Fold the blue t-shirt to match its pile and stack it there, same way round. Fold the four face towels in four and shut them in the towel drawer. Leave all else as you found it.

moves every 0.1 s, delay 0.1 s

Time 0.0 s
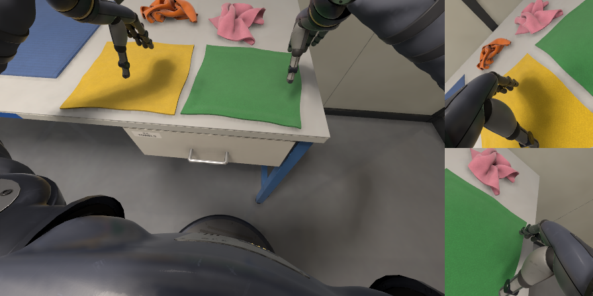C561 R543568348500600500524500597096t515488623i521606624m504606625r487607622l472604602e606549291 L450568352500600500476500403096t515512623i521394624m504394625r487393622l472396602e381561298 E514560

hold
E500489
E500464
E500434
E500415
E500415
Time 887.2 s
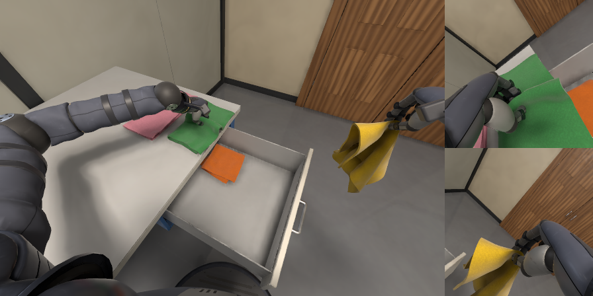C550 R598570325508594533521466592000t516545622i521560626m504560625r487553621l472555609e640549225 L482616378504600508456509411007t517457620i521436624m504435624r488435622l472434609e399567312 E512550

Lt501485494i499514496m500506499r500503500
L499500500t501483493i499515496r500503500l500502500
L499500500501500500500t501483492i499516495m501507498r500503500l500502500
L500500500t501482492i499517495m501508498r500503500l500503500
L500500499t501481491i499517494
Lm500508497r500502500
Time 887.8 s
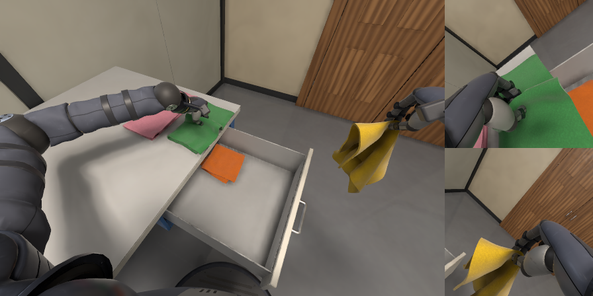C550 R598570325508594533521466592000t516545622i521560626m504560625r487553621l472555609e640549225 L482615378504600509456510411005t517457620i521436625m504437625r488439622l472438609e399567312 E512550

L500500500500500499500t502480491i500518494m500508497r500503500l500502500
hold
L500500500
L500499500t501479490i499519493m500509497r500502499
L500499500501500500500l500501500
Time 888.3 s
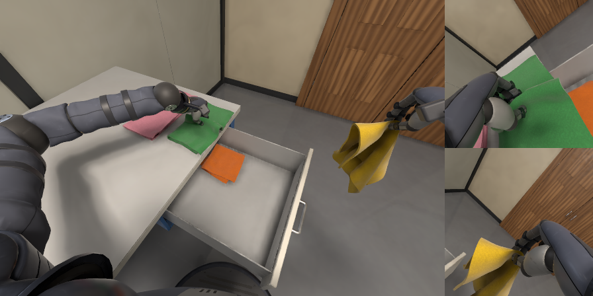C550 R598570325508594533521466592000t516545622i521560626m504560625r487553621l472555609e640549225 L482615378505599509456510411004t518456621i522436626m504437625r488441622l472441609e398567312 E512550

Lr500502499
L500500500500500500500i498520493m501509496
Lr500502500
L500499500l500501500
Lt502478489m500509496
hold
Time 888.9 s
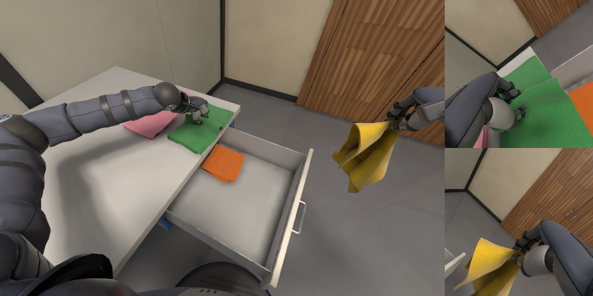C550 R598570325508594533521466592000t516545622i521560626m504560625r487553621l472555609e640549225 L482615378505599509456511411004t517456621i520437626m504438625r487442622l472442609e398567312 E512550

Lr500502499
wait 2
L500497500
L500494500
L500490500499500500500
L500487500
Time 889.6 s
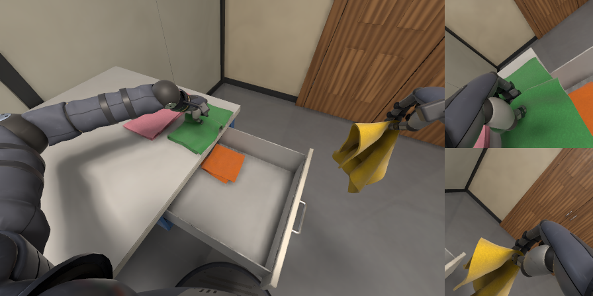C550 R598570325508594533521466592000t516545622i521560626m504560625r487553621l472555609e640549225 L482613378505599509456510411004t517456621i520437626m503438625r487443622l472442609e398566312 E512550

L500484500499500501500
L500481500m501509496
L500480500499500501500
L500480500
L500480500499500501500e502488503
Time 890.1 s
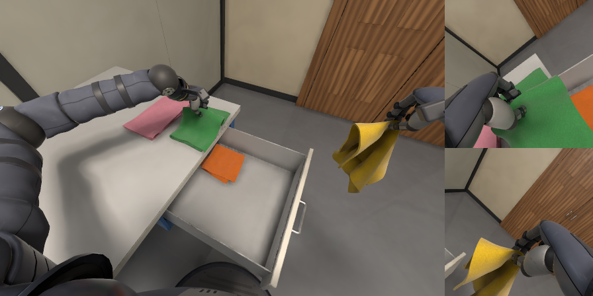C550 R598570325508594533521466592000t516545622i521560626m504560625r487553621l472555609e640549225 L482604378504600507456508411004t517456621i520437626m504438625r487443622l472442609e399563313 E512550

L500480500498500501500
L500480499
L500480499
L501480498499500500500
L501480498
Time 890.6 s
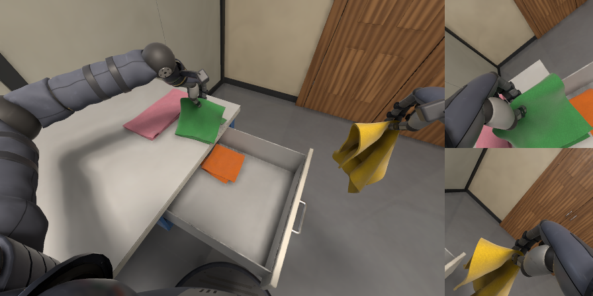C550 R598570325508594533521466592000t516545622i521560626m504560625r487553621l472555609e640549225 L482593378503600505456506410004t517456621i520437626m504438625r487443622l472442609e399557314 E512550

L501480497499500501500
L501481497498500501500
L501480497
L501481496
L501483496499500501500
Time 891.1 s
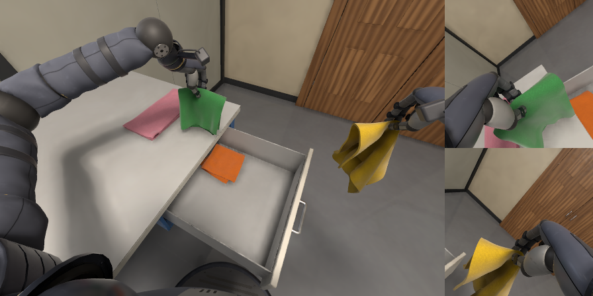C550 R598570325508594533521466592000t516545622i521560626m504560625r487553621l472555609e640549225 L482582376502600503456503410004t517457621i520437626m504438625r487443622l472442609e401553315 E512550

L501486497
L501490498
L500493498
L500496499
hold
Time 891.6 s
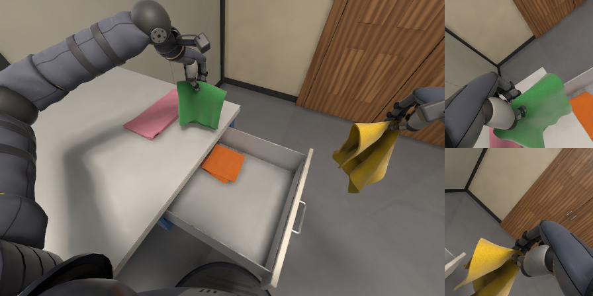C550 R598570325508594533521466592000t516545622i521560626m504560625r487553621l472555609e640549225 L483576375501600502456502410004t517457621i520437626m504438625r487443622l472442609e402550316 E512550

hold
hold
hold
hold
hold
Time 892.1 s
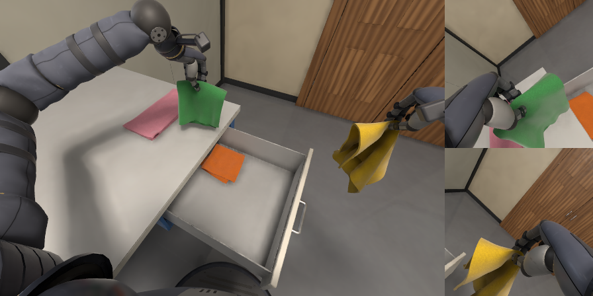C550 R598570325508594533521466592000t516545622i521560626m504560625r487553621l472555609e640549225 L483576375501600502456502410004t517457621i520437626m504438625r487443622l472442609e402550316 E512550

hold
hold
hold
hold
hold
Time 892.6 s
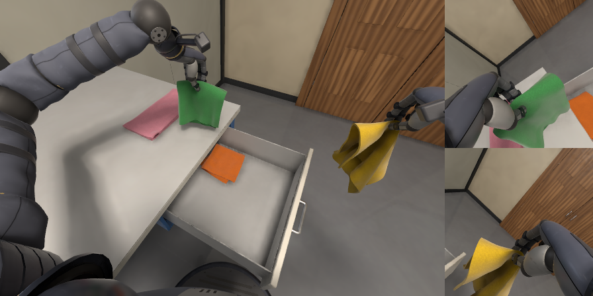C550 R598570325508594533521466592000t516545622i521560626m504560625r487553621l472555609e640549225 L483576375501600502456502410004t517457621i520437626m504438625r487443622l472442609e402550316 E512550

hold
hold
hold
hold
hold
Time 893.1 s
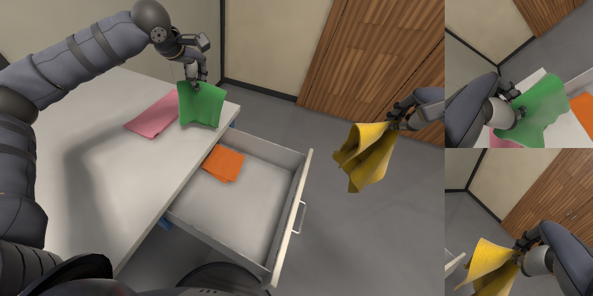C550 R598570325508594533521466592000t516545622i521560626m504560625r487553621l472555609e640549225 L483576375501600502456502410004t517457621i520437626m504438625r487443622l472442609e402550316 E512550

hold
hold
hold
hold
hold
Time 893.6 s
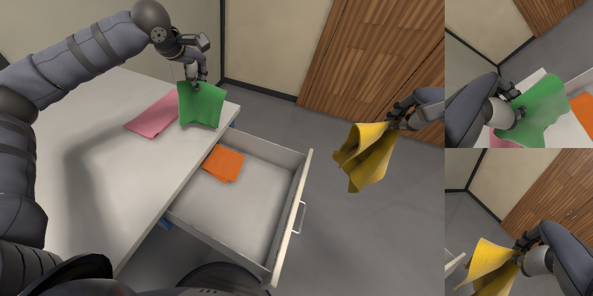C550 R598570325508594533521466592000t516545622i521560626m504560625r487553621l472555609e640549225 L483576375501600502456502410004t517457621i520437626m504438625r487443622l472442609e402550316 E512550

hold
hold
hold
hold
hold
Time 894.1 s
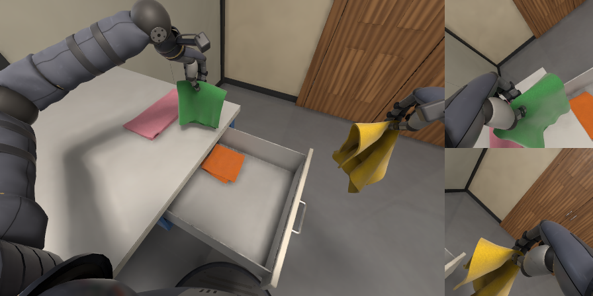C550 R598570325508594533521466592000t516545622i521560626m504560625r487553621l472555609e640549225 L483576375501600502456502410004t517457621i520437626m504438625r487443622l472442609e402550316 E512550

hold
hold
hold
hold
hold
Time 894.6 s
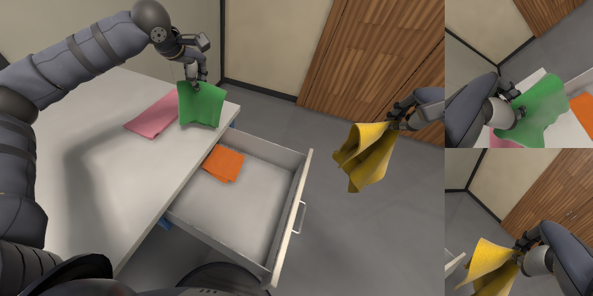C550 R598570325508594533521466592000t516545622i521560626m504560625r487553621l472555609e640549225 L483576375501600502456502410004t517457621i520437626m504438625r487443622l472442609e402550316 E512550

hold
hold
hold
hold
L502500498
L505500495e502496501
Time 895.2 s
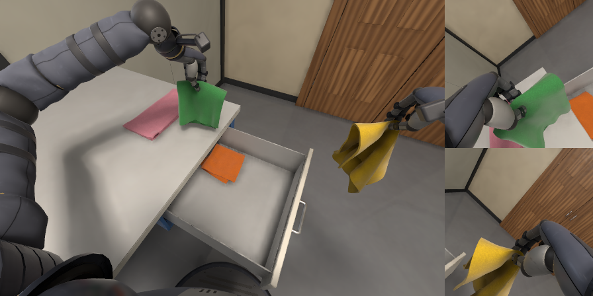C550 R598570325508594533521466592000t516545622i521560626m504560625r487553621l472555609e640549225 L483576375501600502456502410004t517457621i520437626m504438625r487443622l472442609e402550316 E512550

L507500492499500500500
L509499490
L512499487499501501500
L514499484
L516500481499501500500
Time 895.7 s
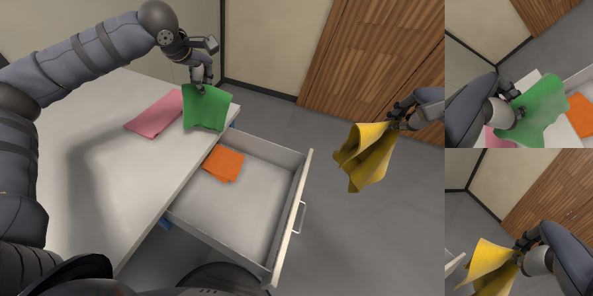C550 R599570325508594533521466592000t516545622i521560626m504560625r487553621l472555609e640549225 L488576369500600501455501411004t517457622i520437626m504438625r487443622l472442609e404549317 E512550

L518500479499501500500
L519500478498501501500
L519499478
L518499478499501501500
L517499477499501501500e511493505
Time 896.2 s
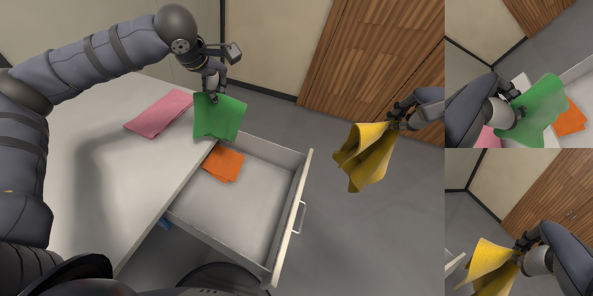C550 R598570325508594533521466592000t516545622i521560626m504560625r487553621l472555609e640549225 L498576358499600499454498411004t517457622i520437626m504439625r487444622l472442609e409548320 E512550

L517500477498500500500
L517501477498500501500
L517502477
L517503476499500501500
L516505476498500500500
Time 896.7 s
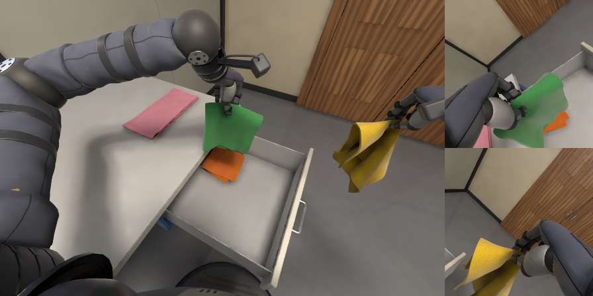C550 R598569325508594533521466592000t516545622i521560626m504560625r487553621l472555609e640549225 L507576345498600497453496412004t517457622i520437626m504439625r487444622l472442609e416545323 E512550

L515507476
L514508477499500501500
L514509477499500501500
L515510477498500501500
L514512478
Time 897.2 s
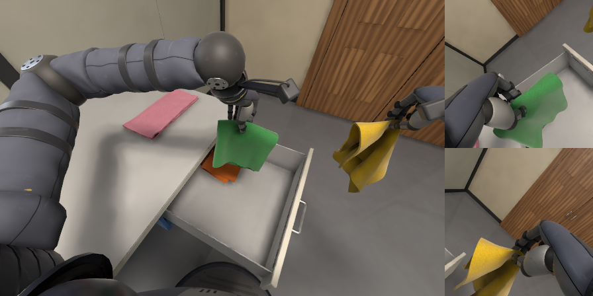C550 R598569325508594533521466592000t516545622i521560626m504560625r487553621l472555609e640549225 L516581332497600494453493412004t517457622i520437626m504439625r487444622l472442609e425545326 E512550

L512514478498500501500
L511515478
L510517480498500501500
L509520482497500501500e516506502
L508522485496500502500
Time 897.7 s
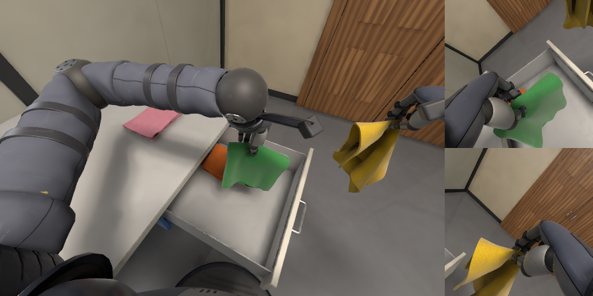C550 R598569325508594533521466592000t516545622i521560626m504560625r487553621l472555609e640549225 L522589320495599491453489412004t517457622i520437626m504439625r487444622l472442609e435548329 E512550

L507524487496500502500m500509496
L505526489496500502500t502477488
L504526490496500502500
L503524492496500502500
L502521494497500502500i500520493
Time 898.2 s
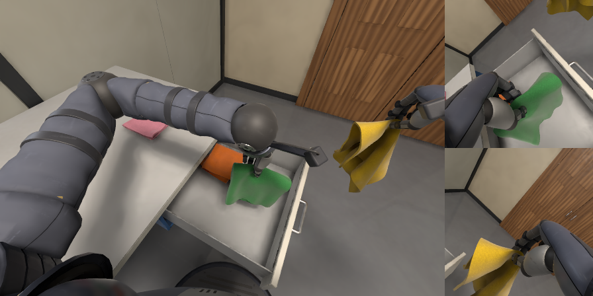C550 R598569325508594533521466592000t516545622i521560626m504560625r487553621l472555609e640549225 L525603313491598483454481413004t517457622i520437626m503439625r487444622l472442609e442554330 E512550

L501517496498500501500l500501500
L501515497498500501500t502476488
L501511498498500501500r500502500
L500508498
L500504499m501509497
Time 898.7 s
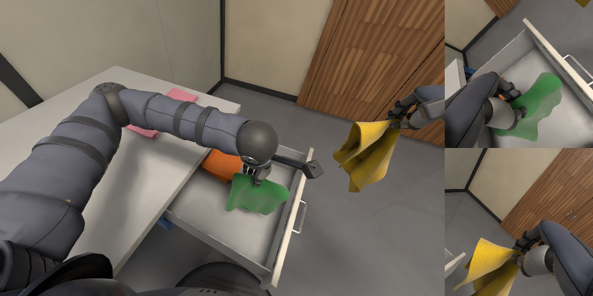C550 R598569325508594533521466592000t516545622i521560626m504560625r487553621l472555609e640549225 L526611311489597479454476414004t517458622i520438626m503439625r487444622l472443609e444560329 E512550

hold
hold
Lt502475487i500520492m501509496
Ll500501500
L500501500499500500500
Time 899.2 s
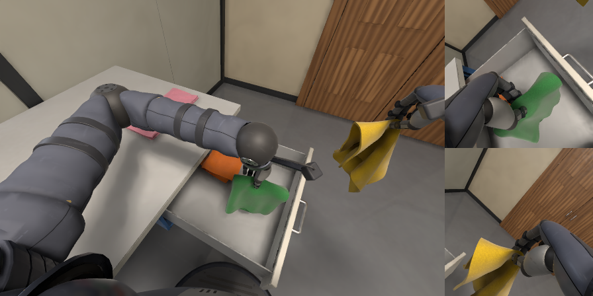C550 R598569325508594533521466592000t516545622i521560626m504560625r487553621l472555609e640549226 L526612311489597479454476414004t517458622i520438626m504440625r487445622l472443609e444561329 E512550

L499504499
L499507499498500501500
L499510499497500502500e502502499
L500513499495500503500
L500516499494500503500
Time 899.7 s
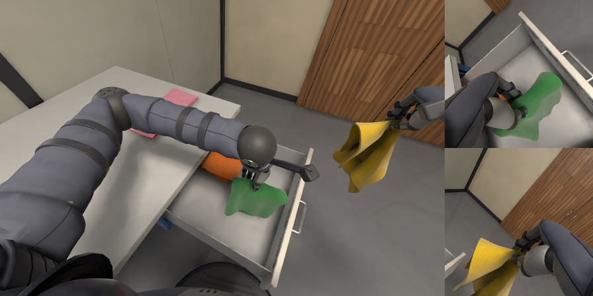C550 R598570325508594533521466592000t516545622i521560626m504560625r487553621l472555609e640549225 L525616311487596475455472415004t517458622i521438626m504440625r487445622l472444609e444563329 E512550

L500517500493500503500
L500517502493500504500
L502516504492500504500
L504515506491500504500
L504514509492500504500
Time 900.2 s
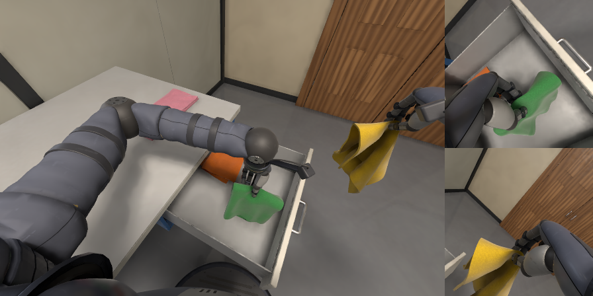C550 R598570325508594533521466592000t516545622i521560626m504560625r487553621l472555609e640549225 L526625311480590462457457420004t517458622i521439626m504440625r487445622l472444609e445568328 E512550

L505514510493500504500
L506513510494500503500
L506512511496500502500
L506511512497500502500
L506510512497500502500
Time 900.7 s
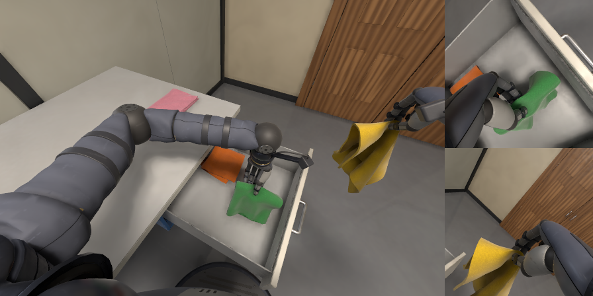C550 R598570325508594533521466592000t516545622i521560626m504560625r487553621l472555609e640549225 L529632317475584452460446426004t517458622i521439626m504441625r487445622l472444609e449572327 E512550

L506509513
L507509513499500500500
L506509513
L507509512
L507509512501500500500e508500499
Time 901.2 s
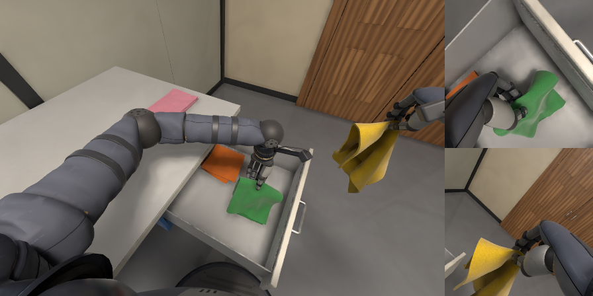C550 R598570325508594533521466592000t516545622i521560626m504560625r487553621l472555609e640549225 L532637324473582449461443428004t517458622i521439626m504441625r487445622l472444609e454575327 E512550

L506508512e508500499
L507507513e509500499
L507508513501500499500
L507508513
L506509512
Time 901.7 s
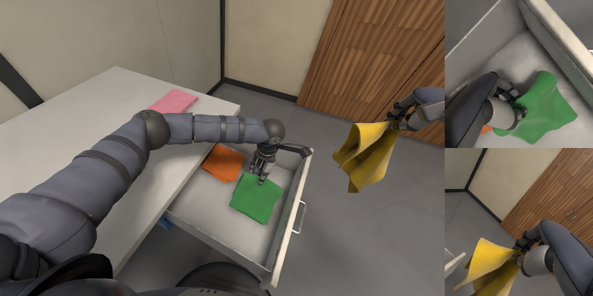C550 R598570325508594533521466592000t516545622i521560626m504560625r487553621l472555609e640549225 L536642331474583450461444427004t518458622i521439626m504441625r487445622l472444609e459575326 E512550

L506509512502500499500
L507508512
L507508512502500499500
L506509512503499499500
L505508510503500498500
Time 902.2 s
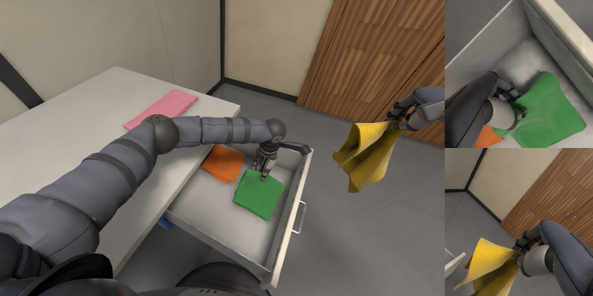C550 R598570325508594533521466592000t516545622i521560626m504560625r487553621l472555609e640549225 L540647337475584453460446426004t517458622i521439626m504441625r487445622l472444609e464577324 E512550

L504507509503500498500
L503505506
L502503504
L501502503501500500500
hold
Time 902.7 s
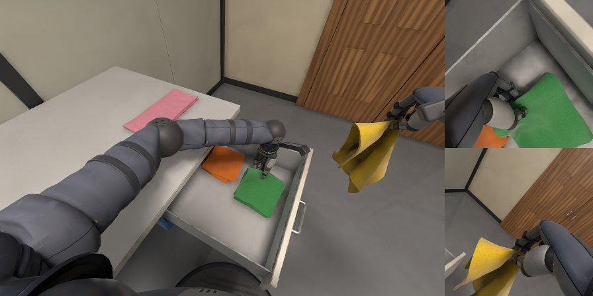C550 R598570325508594533521466592000t516545622i521560626m504560625r487553621l472555609e640549225 L542650341476586455459449424004t517458622i521439626m504441625r487445622l472444609e466579323 E512550

L500500500
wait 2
L501501500
L501502501501500499500
L501504503502500499500
L501506504502500499500
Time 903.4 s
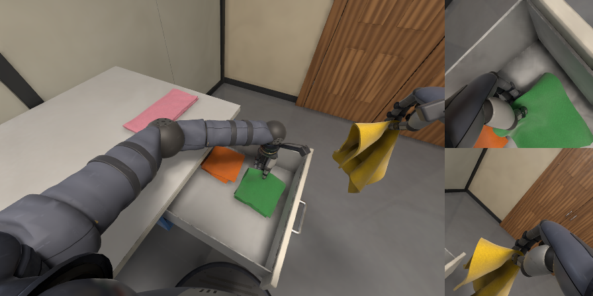C550 R598570325508594533521466592000t516545622i521560626m504560625r487553621l472555609e640549225 L542651342477587456459451423004t517458622i521439626m504441625r487445622l472444609e467579323 E512550

L502508504503500499500
L503509505503500498500
L503509505503500498500
L502507504503500499500
L501505503502500499500
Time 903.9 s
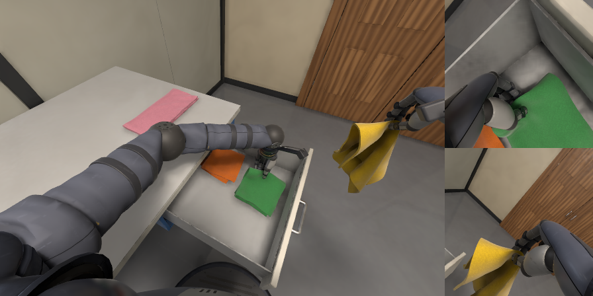C550 R598570325508594533521466592000t516545622i521560626m504560625r487553621l472555609e640549225 L544655344479590461458455421003t517458622i521439626m504440625r487445622l472444609e467581322 E512550

L501504502501500499500
L501502502501500499500
hold
L500500500
hold
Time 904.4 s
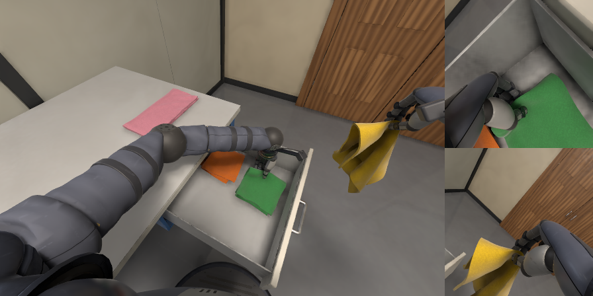C550 R598570325508594533521466592000t516545622i521560626m504560625r487553621l472555609e640549225 L544657346480591463457458420003t518458622i521439626m504440625r487445622l472444609e468582322 E512550

Lt501476488i499519493
L500500501t500481492i499516495m500506497
L501501502t500484493i499514495
L502501503501500500500t500488495i500513496m501505498r500500499l500499500
L502501503t499498499i500507498m501502499r500497500l500496500
L501501503t498508501i500501499m500498500r500493500l500493500
L501501503501500499500t497508502i500501499m500499500l500493500
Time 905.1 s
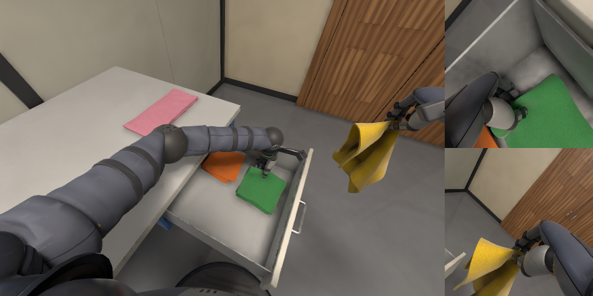C550 R598570325508594533521466592000t516545622i521560626m504560625r487553621l472555609e640549225 L545658347480591464457459420006t518460623i521438626m504440625r487444621l472443609e469582321 E512550

L501501503t497511501i500497499m500495500r500493500l500492500
L501501503502500499500t498508501m500497500r500497500l500496500
L502500503503500498500t499509500i500494500m500495500r500495500l500495500
L502500503503500498500t500502500i500497500m500498500r500497500l500498500
L501500503503500499500t501503500i500496500m500496500r500495500l500495500
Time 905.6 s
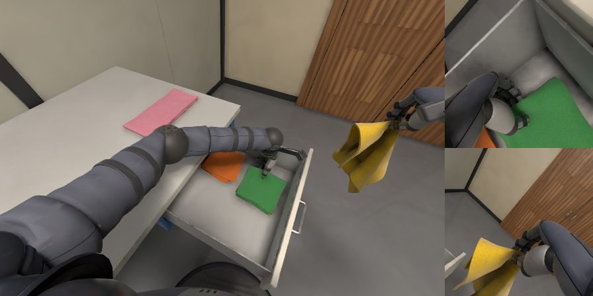C550 R598570325508594533521466592000t516545622i521560626m504560625r487553621l472555609e640549225 L546658349482593466456462419024t514473625i521435625m504435625r487435622l472433609e469582321 E512550

L501500502503500499500t501500500
L501498503505500497500t500502500i500497500m500496500r500497500l500496500
L501496503507500496500t500502500r500498500e492495504
L501495502508500496500i500498500m500498500r500498500l500498500
L501494502508500496500t500502500i500498500m500498500r500498500l500498500
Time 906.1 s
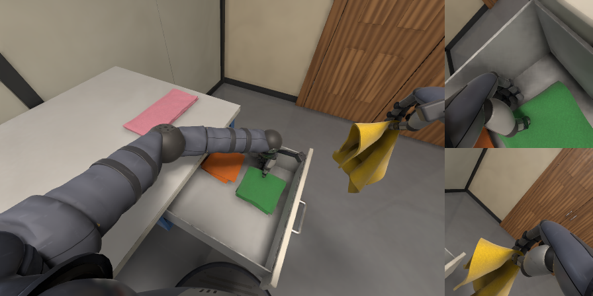C550 R598570325508594533521466592000t516545622i521560626m504560625r487553621l472555609e640549225 L547658351486596475455471416031t515476624i521430625m504430625r487430622l472427609e467582322 E512550

L500491500507500496500t500503500i500497500m500497500r500497500l500497500
L499486498506500496500m500498500
L498484497505500497500t500504500i500497500m500497500r500496500l500497500
L498484497505500497500r500498500
L499484497505500497500t500504500i500496500m500496500r500496500l500496500
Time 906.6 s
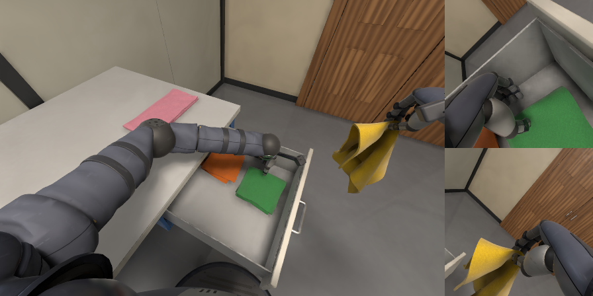C550 R598570325508594533521466592000t516545622i521560626m504560625r487553621l472555609e640549225 L547652351493599487453485413038t515480624i521426625m504426625r487426622l472424609e461580324 E512550

L499485497505500497500
L499490498
L499496499
hold
hold
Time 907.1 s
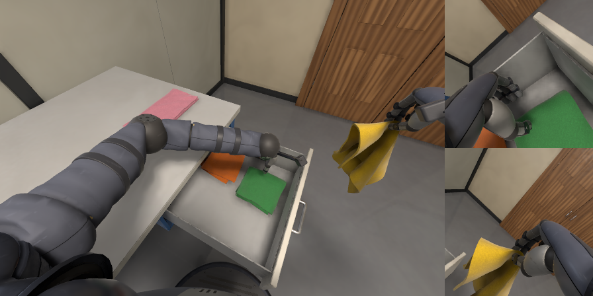C550 R598570325508594533521466592000t516545622i521560626m504560625r487553621l472555609e640549225 L547646350497600494453493412046t515483624i521423625m504422625r487422622l472420609e457578325 E512550

hold
hold
hold
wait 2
L499500497501500500500e500497501
L498500494t500501500i500499500m500499500r500499500
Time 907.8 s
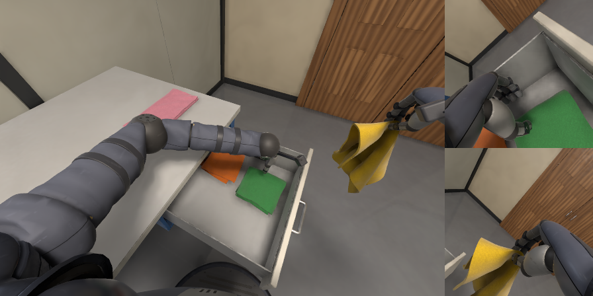C550 R598570325508594533521466592000t516545622i521560626m504560625r487553621l472555609e640549225 L547646350497600494453493412046t515483624i521423625m504422625r487422622l472420609e457578325 E512550

L497500491501500499500
L496501487502500499500t500502500i500498500m500499500r500498500l501498500
L494502484503500499500m500499500
L494503482502500498500t501502500i500498500m500498500r500498500l500498500
L494504481502500498500
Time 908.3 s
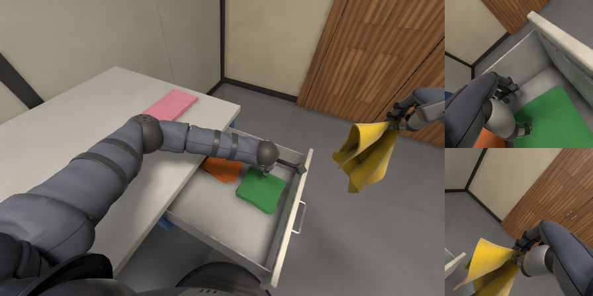C550 R598570325508594533521466592000t516545622i521560626m504560625r487553621l472555609e640549225 L545646344498600497453497412049t514485624i521421625m504421625r487420622l473418609e454578325 E512550

L495506481503500499500t500502500l500499500e496505499
L495509482503500499500m500499500l500499500e498506498
L496512485502500499500i500499500r500499500l500499500
L497513489
L498512492501500500500
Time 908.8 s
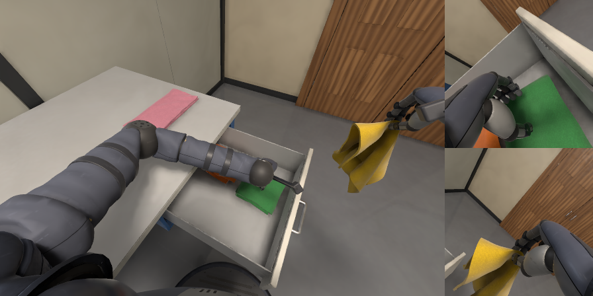C550 R598570325508594533521466592000t516545622i521560626m504560625r487553621l472555609e640549225 L542650335501600502453502412053t515487624i521420625m504419625r487419622l472417609e452582324 E512550

L499509494
L499506496
L499503498500500499500
hold
L500500500
